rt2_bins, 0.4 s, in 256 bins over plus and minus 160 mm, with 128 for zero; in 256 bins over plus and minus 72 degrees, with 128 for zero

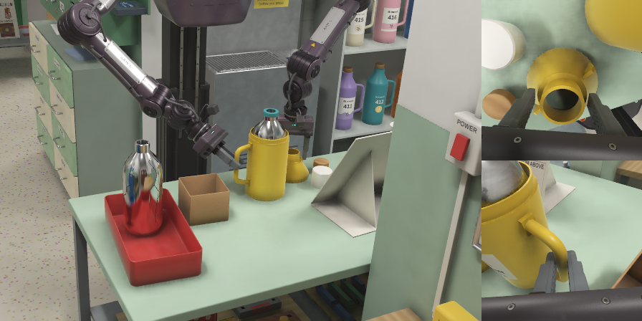R 498 -79 113, 61 58 -54, 69 -72 0, 13. L 416 145 69, 0 0 -100, -45 -89 0, 68. Base. Camera 1995 -845 924, -80 42 -43, 44 90 5

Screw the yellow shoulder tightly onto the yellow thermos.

0 128 128 128 128 128 128 254 127 128 128 128 128 128 172 128 128 128
